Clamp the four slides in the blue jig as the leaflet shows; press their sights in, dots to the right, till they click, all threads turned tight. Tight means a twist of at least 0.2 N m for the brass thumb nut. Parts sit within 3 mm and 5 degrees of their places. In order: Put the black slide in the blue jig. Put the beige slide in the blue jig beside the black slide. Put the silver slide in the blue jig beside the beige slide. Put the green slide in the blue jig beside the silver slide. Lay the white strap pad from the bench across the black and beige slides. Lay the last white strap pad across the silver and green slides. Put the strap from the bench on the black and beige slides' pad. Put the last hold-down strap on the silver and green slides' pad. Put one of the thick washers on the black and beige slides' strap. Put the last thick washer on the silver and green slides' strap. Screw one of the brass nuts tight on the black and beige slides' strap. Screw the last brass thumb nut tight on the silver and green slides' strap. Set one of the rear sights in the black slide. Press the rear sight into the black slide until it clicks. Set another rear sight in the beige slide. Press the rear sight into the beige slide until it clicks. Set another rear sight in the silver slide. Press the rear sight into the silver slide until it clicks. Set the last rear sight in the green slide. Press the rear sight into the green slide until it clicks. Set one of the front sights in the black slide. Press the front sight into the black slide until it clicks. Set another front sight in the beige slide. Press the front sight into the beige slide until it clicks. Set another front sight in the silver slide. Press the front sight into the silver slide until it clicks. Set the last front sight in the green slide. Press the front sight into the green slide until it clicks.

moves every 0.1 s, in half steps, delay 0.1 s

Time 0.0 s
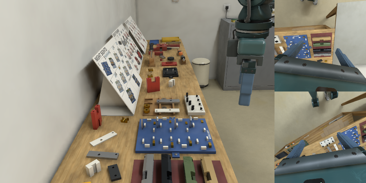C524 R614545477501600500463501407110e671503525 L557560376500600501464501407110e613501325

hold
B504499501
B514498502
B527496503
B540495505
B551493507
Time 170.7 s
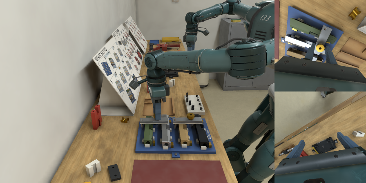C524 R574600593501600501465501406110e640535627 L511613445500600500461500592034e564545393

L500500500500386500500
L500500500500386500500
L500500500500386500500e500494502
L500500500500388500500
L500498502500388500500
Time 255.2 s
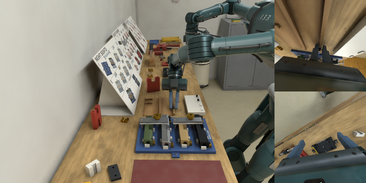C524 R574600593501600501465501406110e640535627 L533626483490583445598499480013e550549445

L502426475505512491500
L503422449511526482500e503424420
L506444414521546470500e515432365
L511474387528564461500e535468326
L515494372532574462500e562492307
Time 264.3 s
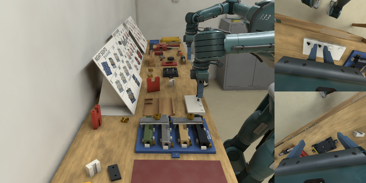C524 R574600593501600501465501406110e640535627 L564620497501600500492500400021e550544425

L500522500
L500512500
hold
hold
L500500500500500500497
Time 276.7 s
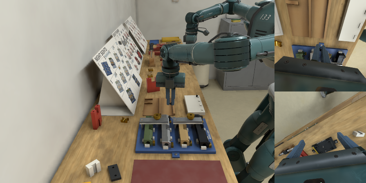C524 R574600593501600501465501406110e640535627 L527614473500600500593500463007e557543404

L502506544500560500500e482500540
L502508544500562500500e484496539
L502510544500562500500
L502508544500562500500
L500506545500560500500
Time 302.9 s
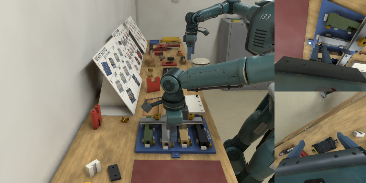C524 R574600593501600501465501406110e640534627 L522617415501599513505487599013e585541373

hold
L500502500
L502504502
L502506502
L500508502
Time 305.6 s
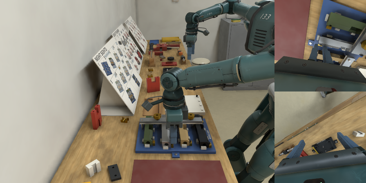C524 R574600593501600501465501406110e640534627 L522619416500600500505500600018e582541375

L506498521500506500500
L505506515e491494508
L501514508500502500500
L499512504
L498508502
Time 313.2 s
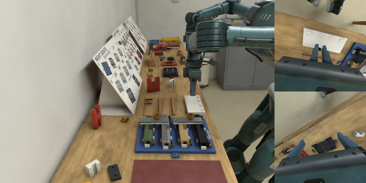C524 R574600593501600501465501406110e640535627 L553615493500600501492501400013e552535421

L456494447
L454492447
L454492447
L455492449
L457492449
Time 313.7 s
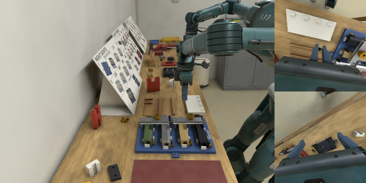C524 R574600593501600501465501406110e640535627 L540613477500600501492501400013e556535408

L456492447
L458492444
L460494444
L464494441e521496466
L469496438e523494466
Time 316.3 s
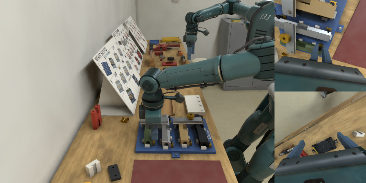C524 R574600593501600501465501406110e640535627 L507618419500599513493513401013e573542383

L500506498
L497502496
L495500495498500500500
L497502494496500499500
L497502494490500500500
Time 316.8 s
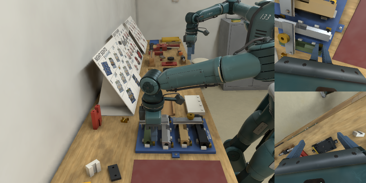C524 R574600594501600501465501406110e640534627 L507619419501599513492513401013e573542383

L497502496484500503500
L497504496482498503500
L498504498484498503500
L498504498490500502500
L498506500
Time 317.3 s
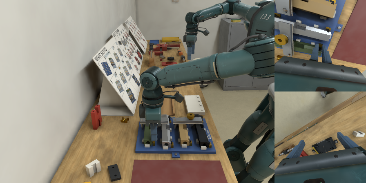C524 R574600594501600501465501406110e640534627 L507619419499600500493500400013e571541385

L500506500
hold
hold
hold
L500500500500500500510
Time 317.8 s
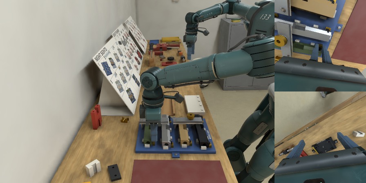C524 R574600593501600501465501406110e640535627 L507620419499600500493500400013e571541385

L500500500500500500505
L500500502
L504498511
L507496519
L507502519500502498500
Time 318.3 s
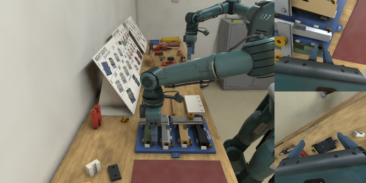C524 R574600593501600501465501406110e640535627 L507619421499600500493500400018e570541385

L504510513
L501514506
L496512503
hold
L498502500
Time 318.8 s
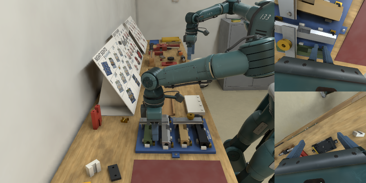C524 R574600593501600501465501406110e640534627 L508621423500600500492500400018e569542387

hold
hold
L498512500
L498520500
L498528498
L500536498
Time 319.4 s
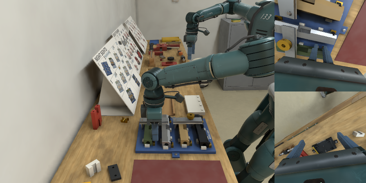C524 R574600594501600501465501406110e640534627 L508622423500600499492499400018e569542387

L500536498
hold
hold
L500532500
L500518500
L500504500
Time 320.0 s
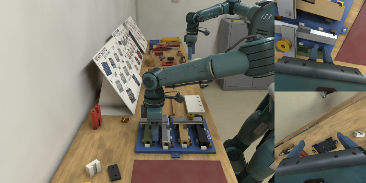C524 R574600594501600501465501406110e640535627 L508622423500600499492499400018e569542387

L498502500
L498502500
hold
hold
L500478500e504484497
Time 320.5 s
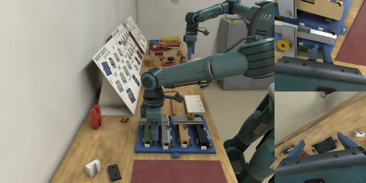C524 R574600593501600501465501406110e640535627 L508622423500600500492500400018e569542387

L500450500
L500418500
L504400501
L517396507
L539404516500502500522
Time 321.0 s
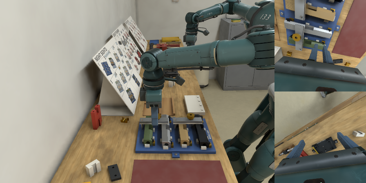C524 R574600593501600501465501406110e640535627 L509600424500600500492500400018e573535384

L574430528500504500500
L604456539500506500500e545488464
L619480543500506498500e543496466
L617494543500506498500e534504474
L591502535e523508482
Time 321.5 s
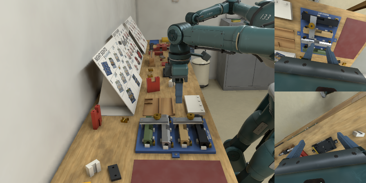C524 R574600593501600501465501406110e640534627 L535589434499600500487500401040e583532375

L561504522500504498500e514502489
L530504511
hold
hold
hold
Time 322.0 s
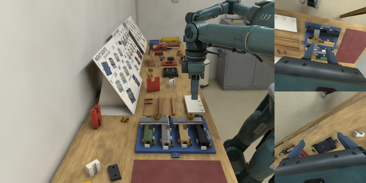C524 R574600593501600501465501406110e640535627 L543589437500600500485500401040e585533374

hold
hold
hold
hold
hold
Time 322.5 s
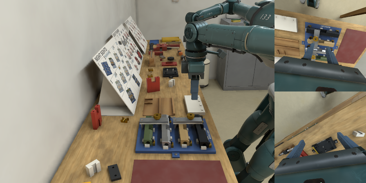C524 R574600593501600501465501406110e640535627 L543589437500600500485500401040e585533374

hold
hold
hold
hold
hold
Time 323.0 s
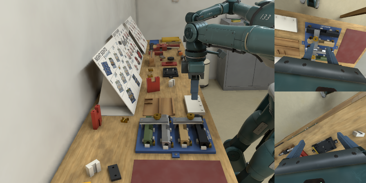C524 R574600593501600501465501406110e640535627 L543589437500600500485500401040e585533374

done
